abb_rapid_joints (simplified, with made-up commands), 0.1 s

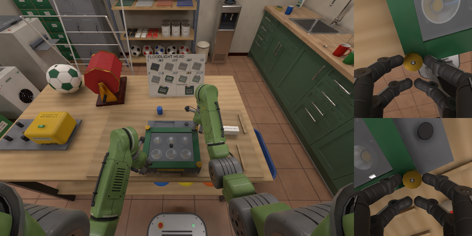R joints -9 17 26 73 110 160 144, 555 -120 121, 0 0 -100, 91 -42 0, 28, tips 18 -23 147, 18 21 147, -18 9 142, -18 -9 142. L joints -6 -68 95 78 131 133 -150, 338 170 121, 0 0 -100, -30 -95 0, 27, tips 19 22 146, 18 -21 147, -18 -8 142, -18 10 143. Torso joints 799. Base. Head 0 52. Camera 108 1 779, 62 0 -79, 0 -100 0
T_ROB_R: MoveAbsJ [-9.2,17.2,26.4,73.3,109.9,159.7,143.5], v10, fine, tool0;
T_ROB_R: g_MoveTo 27.6;
T_ROB_R: Set_thumb [18.1,-22.5,147.2];
T_ROB_R: Set_index [18.4,21.0,146.9];
T_ROB_R: Set_middle [-18.4,8.6,142.5];
T_ROB_R: Set_ring [-18.4,-8.7,142.2];
T_ROB_L: MoveAbsJ [-6.1,-67.8,95.1,77.7,131.3,132.7,-150.0], v10, fine, tool0;
T_ROB_L: g_MoveTo 27.4;
T_ROB_L: Set_thumb [19.5,22.0,146.5];
T_ROB_L: Set_index [18.4,-21.4,147.0];
T_ROB_L: Set_middle [-18.4,-7.7,142.3];
T_ROB_L: Set_ring [-18.4,9.5,142.9];
Set_torso [798.6];
Set_base [0.0,0.0,0.0];
Set_head [0.1,51.6];

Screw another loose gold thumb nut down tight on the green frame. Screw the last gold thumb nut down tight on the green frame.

T_ROB_R: MoveAbsJ [-9.2,17.3,26.3,73.3,110.0,159.6,143.5], v10, fine, tool0;
T_ROB_R: g_MoveTo 36.7;
T_ROB_R: Set_thumb [19.1,-27.0,146.2];
T_ROB_R: Set_index [18.4,26.0,146.9];
T_ROB_R: Set_middle [-18.4,20.6,145.5];
T_ROB_R: Set_ring [-18.4,-20.7,145.2];
T_ROB_L: MoveAbsJ [-6.1,-67.7,95.2,77.6,131.2,132.7,-150.0], v10, fine, tool0;
T_ROB_L: g_MoveTo 35.8;
T_ROB_L: Set_thumb [18.5,26.0,146.5];
T_ROB_L: Set_index [18.4,-25.9,147.0];
T_ROB_L: Set_middle [-18.4,-20.7,145.3];
T_ROB_L: Set_ring [-18.4,21.5,145.9];
Set_base [0.0,0.1,0.0];
